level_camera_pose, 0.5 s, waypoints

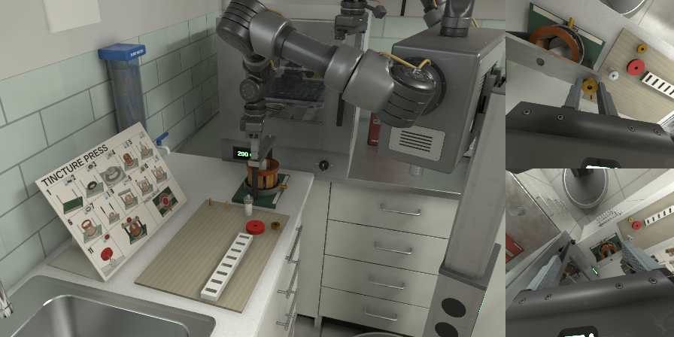R 270 264 1187, 0 100 0, -60 0 -80, 110. L 7 555 1180, 0 100 0, -10 0 -99, 27. Base. Camera 1650, 0 46 89, 100 0 0
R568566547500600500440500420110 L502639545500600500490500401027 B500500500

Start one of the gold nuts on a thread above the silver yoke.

L502639545500600500536500407042
